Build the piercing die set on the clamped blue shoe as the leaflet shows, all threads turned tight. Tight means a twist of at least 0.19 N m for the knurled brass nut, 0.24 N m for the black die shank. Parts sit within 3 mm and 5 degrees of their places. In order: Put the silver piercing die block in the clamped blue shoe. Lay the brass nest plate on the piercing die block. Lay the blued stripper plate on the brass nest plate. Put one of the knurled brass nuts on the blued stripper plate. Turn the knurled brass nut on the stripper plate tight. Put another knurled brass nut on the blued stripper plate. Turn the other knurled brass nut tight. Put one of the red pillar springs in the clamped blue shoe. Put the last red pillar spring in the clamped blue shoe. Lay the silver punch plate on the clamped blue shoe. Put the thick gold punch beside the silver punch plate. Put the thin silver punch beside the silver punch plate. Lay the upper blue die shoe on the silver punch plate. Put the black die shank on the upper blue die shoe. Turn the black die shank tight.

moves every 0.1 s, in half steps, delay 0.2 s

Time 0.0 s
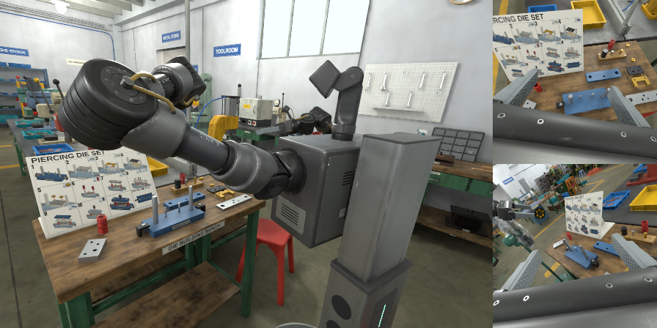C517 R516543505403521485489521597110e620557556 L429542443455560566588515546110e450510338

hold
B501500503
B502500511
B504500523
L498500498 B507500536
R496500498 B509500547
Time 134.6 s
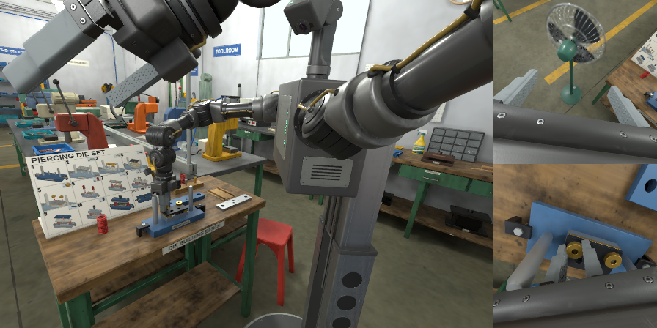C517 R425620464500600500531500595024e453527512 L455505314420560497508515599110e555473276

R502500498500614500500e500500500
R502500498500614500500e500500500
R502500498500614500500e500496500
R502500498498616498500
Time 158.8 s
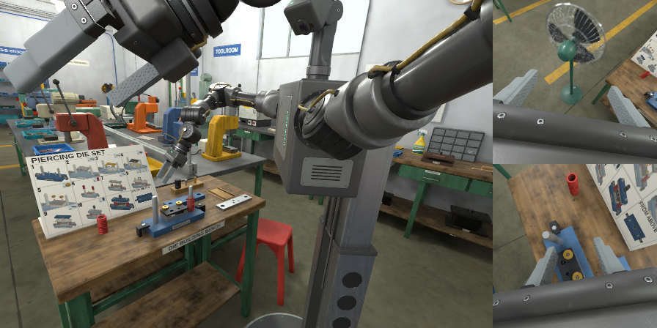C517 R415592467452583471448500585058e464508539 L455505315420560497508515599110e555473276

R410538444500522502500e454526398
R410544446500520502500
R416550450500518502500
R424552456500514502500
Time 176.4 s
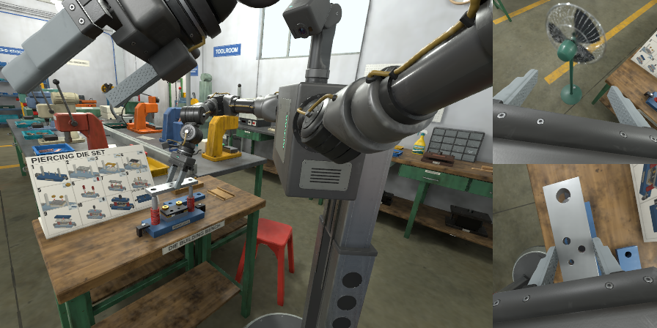C517 R432595466471591470428500569054e467518545 L455505315420560497508515599110e555474276

R502504500
R502504500
R502504500
R504502500
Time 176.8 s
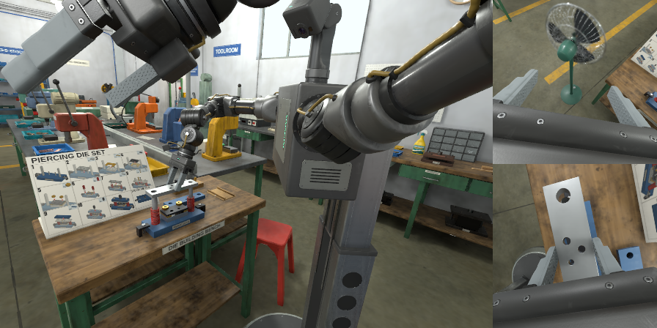C517 R432598466470590469428500569054e468521545 L455505315420560497508515599110e555474276

R504500500
R502500500
R502502500
R502504500
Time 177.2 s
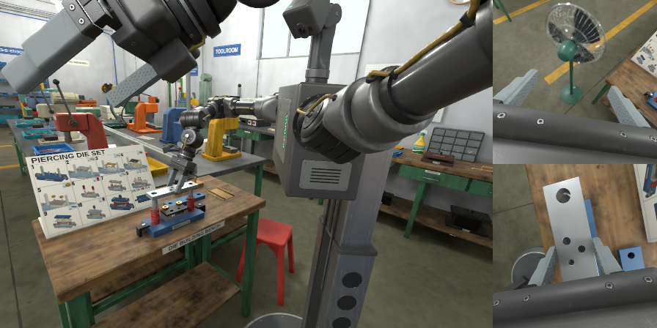C517 R432600466471590469428500569054e468522545 L455505315420560497508515599110e555474276

R502504500
R502504500
R502504500
R502506500
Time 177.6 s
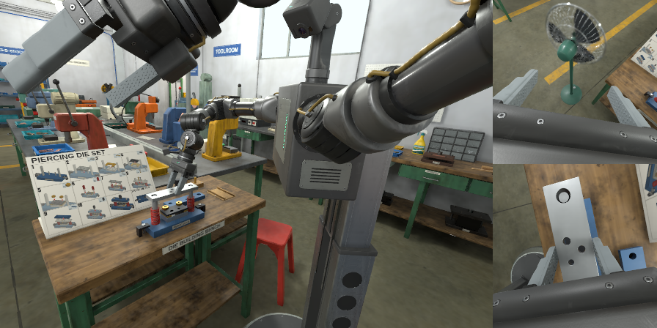C517 R432602466471590469428500569054e468523545 L455505315420560497508515599110e555474276

R502506500
R502506500
R502504500e500496500
R502504500
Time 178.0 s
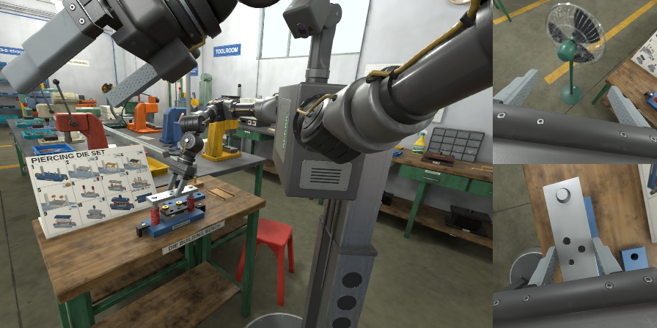C517 R432605466471590469428500569054e468525545 L455505315420560497508515599110e555474276

R502504500
R502506500
R502506500
R502504500
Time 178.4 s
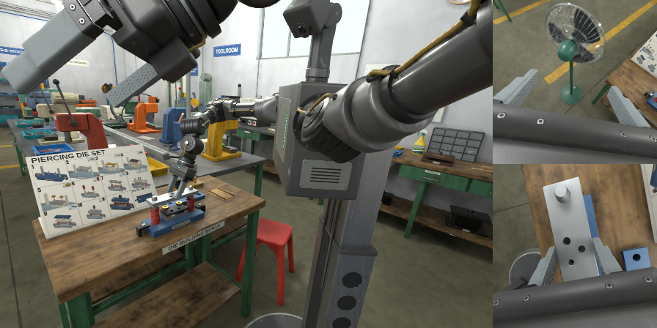C517 R432607466471590469428500569054e468525545 L455505315420560497508515599110e555474276

R502506500
R502506500
R502506500
R502504500
